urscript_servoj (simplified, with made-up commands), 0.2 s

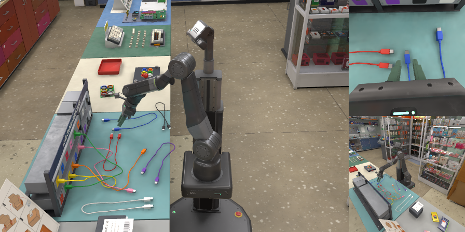R joints 112 24 91 26 40 -50, -134 -484 51, 10 -51 -85, -98 -18 0, 28. Torso joints 315. Base. Camera 1596 -13 1228, -83 -8 -54, -8 100 -3
servoj([1.9624, 0.4232, 1.5917, 0.4599, 0.7042, -0.8640])
rq_move(191)
set_torso([0.315])
set_base([0.000, 0.000, 0.0000])

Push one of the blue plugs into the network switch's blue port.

servoj([1.9908, 0.4545, 1.6150, 0.6330, 0.6243, -1.0483])
set_base([0.000, 0.000, -0.0005])
